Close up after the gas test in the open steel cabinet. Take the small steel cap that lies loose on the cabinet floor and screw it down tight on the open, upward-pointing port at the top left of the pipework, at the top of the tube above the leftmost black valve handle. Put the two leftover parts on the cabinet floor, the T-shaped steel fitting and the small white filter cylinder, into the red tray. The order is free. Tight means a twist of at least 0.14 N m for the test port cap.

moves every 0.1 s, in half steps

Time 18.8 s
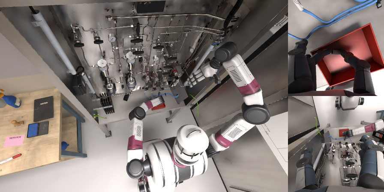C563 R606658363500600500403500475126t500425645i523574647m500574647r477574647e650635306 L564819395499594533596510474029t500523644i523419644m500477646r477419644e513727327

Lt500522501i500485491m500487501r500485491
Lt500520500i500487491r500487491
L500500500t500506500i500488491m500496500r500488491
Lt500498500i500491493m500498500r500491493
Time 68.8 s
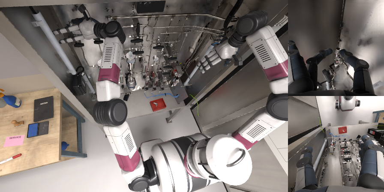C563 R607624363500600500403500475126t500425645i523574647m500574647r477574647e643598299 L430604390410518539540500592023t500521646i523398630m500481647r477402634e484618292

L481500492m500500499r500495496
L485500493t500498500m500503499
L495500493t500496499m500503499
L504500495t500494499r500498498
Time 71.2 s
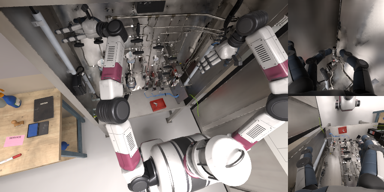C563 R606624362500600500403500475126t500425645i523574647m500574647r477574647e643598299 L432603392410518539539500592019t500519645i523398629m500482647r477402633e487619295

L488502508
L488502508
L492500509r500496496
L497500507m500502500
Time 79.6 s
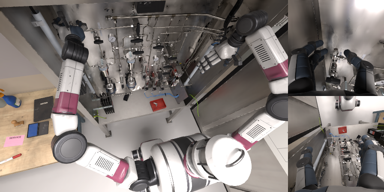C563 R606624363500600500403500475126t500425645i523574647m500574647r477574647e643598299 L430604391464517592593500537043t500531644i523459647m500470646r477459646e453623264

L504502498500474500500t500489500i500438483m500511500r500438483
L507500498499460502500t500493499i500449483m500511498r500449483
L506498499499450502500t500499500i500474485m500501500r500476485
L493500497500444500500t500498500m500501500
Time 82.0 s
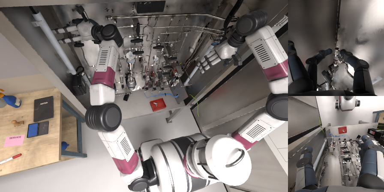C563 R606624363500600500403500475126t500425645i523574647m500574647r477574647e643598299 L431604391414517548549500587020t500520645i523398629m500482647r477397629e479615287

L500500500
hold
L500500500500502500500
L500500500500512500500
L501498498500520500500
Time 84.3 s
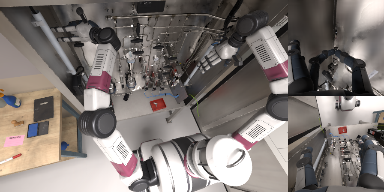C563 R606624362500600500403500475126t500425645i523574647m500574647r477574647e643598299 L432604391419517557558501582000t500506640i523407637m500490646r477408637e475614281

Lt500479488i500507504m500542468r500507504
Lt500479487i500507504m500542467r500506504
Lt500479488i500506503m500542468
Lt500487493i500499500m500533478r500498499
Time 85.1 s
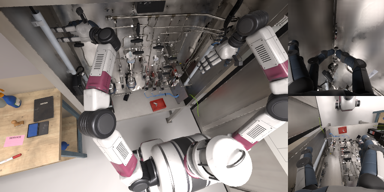C563 R606624362500600500403500475126t500425645i523574647m500574647r477574647e643598299 L432603391420517557558500582006t500511642i523402633m500487645r477402634e475614281

Lt500515504i500495496m500493501r500495495
Lt500506501m500498500
Lt500499500i500498498
Li500499499m500501500
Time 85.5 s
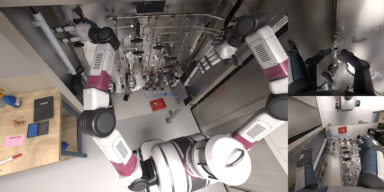C563 R606624363500600500403500475126t500425645i523574647m500574647r477574647e643598299 L431604391419517557558500582024t500523645i523398630m500481646r477398629e475614281

hold
L497502500
Li500498498
L497498497
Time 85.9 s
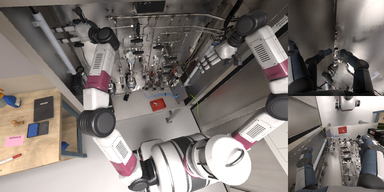C563 R606624363500600500403500475126t500425645i523574647m500574647r477574647e643598299 L431604391420517557558500582021t500520645i523399630m500482646r477398629e475614281

hold
hold
hold
Lt500494500i500499499m500504501
hold
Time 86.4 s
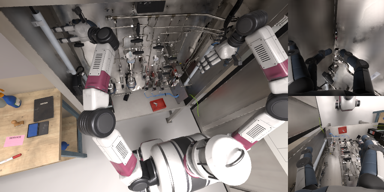C563 R606624363500600500403500475126t500425645i523574647m500574647r477574647e643598299 L430604391420517557558500582020t500519645i523399631m500482647r477398629e475614281

Lm500505500
Lt500500499i500498498m500506500
Lt500501499m500506499
Lt500492497m500509496r500500501
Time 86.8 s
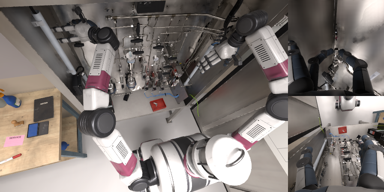C563 R606624363500600500403500475126t500425645i523574647m500574647r477574647e643598299 L430604391419517557558500582013t500518645i523400631m500487647r477398629e475614281

Lt500479491i500501500m500526486r500502502
Lt500468483i500503503m500539473r500505505
Lt500466480i500506505m500543468r500506505
Li500506504m500543467r500506505
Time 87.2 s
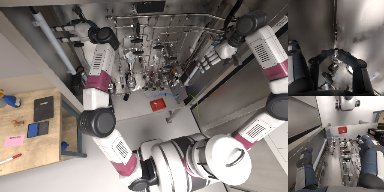C563 R606624363500600500403500475126t500425645i523574647m500574647r477574647e643598299 L430604391420517557558500582008t500514644i523404635m500488646r477401632e475614281

Li500506504r500506505
Li500504503r500506505
Lt500469482i500507504m500544467r500507505
Li500505502r500501500
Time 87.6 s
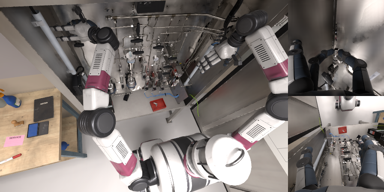C563 R606624363500600500403500475126t500425645i523574647m500574647r477574647e643598299 L430604391420517557558500581008t500514644i523410639m500488646r477408638e475614281

Li500508504r500506504
Li500509504r500506503
Li500520508r500518509
Li500519507r500517508
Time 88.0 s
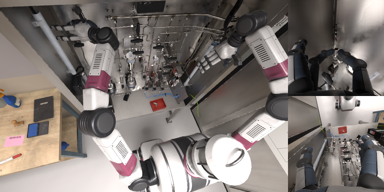C563 R606624363500600500403500475126t500425645i523574647m500574647r477574647e643598299 L430604391420517557558500581008t500514644i523423645m500488646r477416643e475614281

Li500516505r500517507
Li500512502r500514504
Li500509501r500511503
Li500508501r500509502
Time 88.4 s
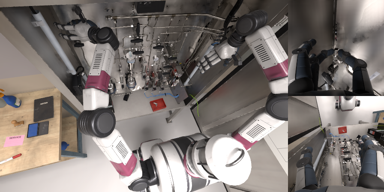C563 R606624363500600500403500475126t500425645i523574647m500574647r477574647e643598299 L430604391420517557558500581008t500514644i523441650m500488646r477435650e475614281

Li500508500r500508501
hold
hold
L498498496500510500500
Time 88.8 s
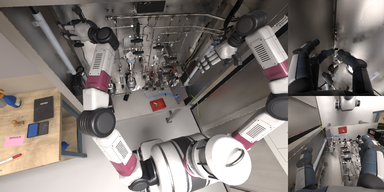C563 R606624363500600500403500475126t500425645i523574647m500574647r477574647e643598299 L430604391420517557558500581008t500514644i523449650m500488646r477443651e475614281

L497500495500522500500
L496500492501526498500
L495500493501526498500
L497500495500528500500
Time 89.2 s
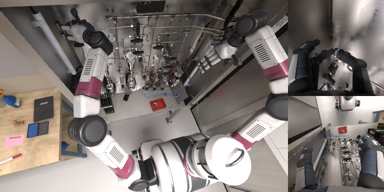C563 R606624363500600500403500475126t500425645i523574647m500574647r477574647e643598299 L430604391431517570571500571007t500514644i523449650m500489646r477443651e467615274

L497500495500528500500
L497500495500528500500
L497500495500528500500
L498500496500528500500
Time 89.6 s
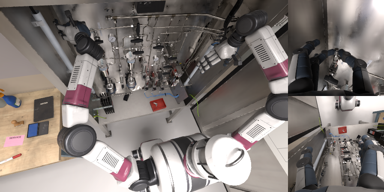C563 R606624363500600500403500475126t500425645i523574647m500574647r477574647e643598299 L429604391445517582583500555007t500515645i523449650m500490645r477443651e459617267

L498500496500528500500
L498500496500530500500
L498500496500528500500
L501498496500518500500
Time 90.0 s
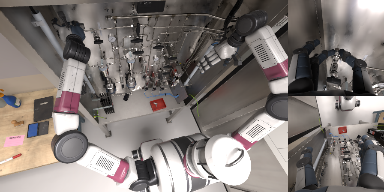C563 R606624363500600500403500475126t500425645i523574647m500574647r477574647e643598299 L429604391462517591592500538007t500516646i523449650m500492643r477443651e453622263

hold
hold
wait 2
Lt500502498i500504498m500506496r500503499
Lt500517498m500492499
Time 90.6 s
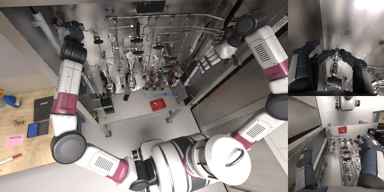C563 R606624363500600500403500475126t500425645i523574647m500574647r477574647e643598299 L429604391464518592593500536008t500518646i523450650m500492643r477444651e452623263

Lt500514497i500504498r500504499
Lt500515497i500505498m500492498r500505499
Lt500511499i500506498m500487501r500505499
L499502502t500504501i500504499m500484503r500505499
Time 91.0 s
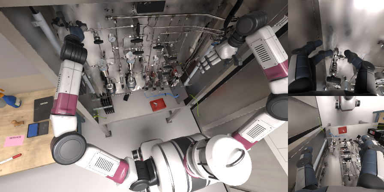C563 R606624363500600500403500475126t500425645i523574647m500574647r477574647e643598299 L430603390465517592593500535033t500533643i523457647m500483641r477451649e452623263

Lt500499502m500488504r500505498
Lm500493504r500505498
Lt500497501r500505498
hold
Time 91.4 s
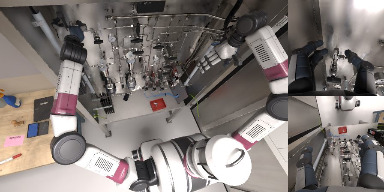C563 R606624363500600500403500475126t500425645i523574647m500574647r477574647e643598299 L429604390465517592594500535045t500533645i523459647m500470646r477457647e452623263

hold
Lr500501500
hold
L507498485
L518494458
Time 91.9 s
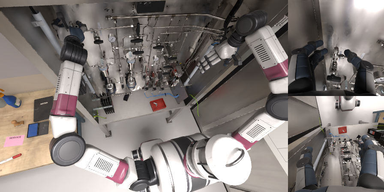C563 R606624363500600500403500475126t500425645i523574647m500574647r477574647e643598299 L430603388465517592593500535044t500531645i523459647m500470647r477459647e452623262

L542498439497496497500
L568508432493488497500
L589520438489480494500e512478466
L597526445487478494500e510488490
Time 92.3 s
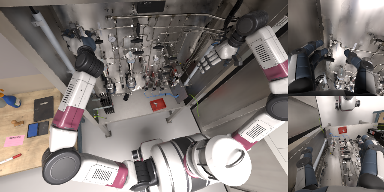C563 R606624362500600500403500475126t500425645i523574647m500574647r477574647e642598300 L445606375457523587590499544044t500531645i523459647m500470647r477459647e452619251

L596528449485478493500e511490506
L590528449486478491500e516488515
L581524455489480494500e523482516
L569520463491484495500e520486519
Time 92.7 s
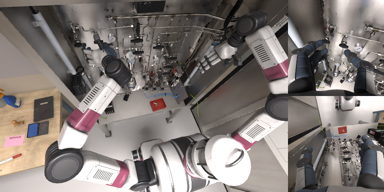C563 R606624363500600500403500475126t500425645i523574647m500574647r477574647e642598300 L462611364446531578582499557044t500531645i523459647m500470647r477459647e455617253

L550514476493490497500e512492520
L522510489e504498514
L504504498496498499500
hold
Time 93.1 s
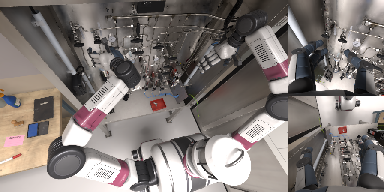C563 R606624363500600500403500475126t500425645i523574647m500574647r477574647e643598299 L467612362444534575580500560044t500531645i523459647m500470647r477459647e456616255

hold
hold
hold
hold
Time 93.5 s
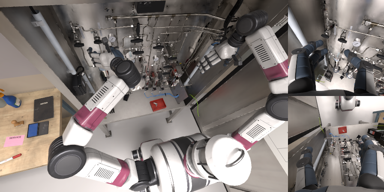C563 R606624363500600500403500475126t500425645i523574647m500574647r477574647e643598299 L467612362444534575580500560044t500531645i523459647m500470647r477459647e456616255

hold
hold
hold
hold
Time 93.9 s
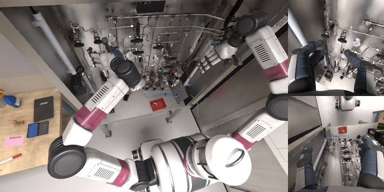C563 R606624363500600500403500475126t500425645i523574647m500574647r477574647e643598299 L467612362444534575580500560044t500531645i523459647m500470647r477459647e456616255

hold
hold
hold
hold
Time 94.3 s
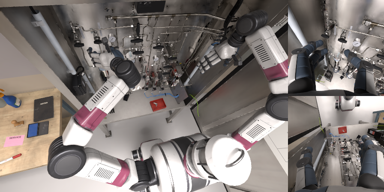C563 R606624363500600500403500475126t500425645i523574647m500574647r477574647e643598299 L467612362444534575580500560044t500531645i523459647m500470647r477459647e456616255

done
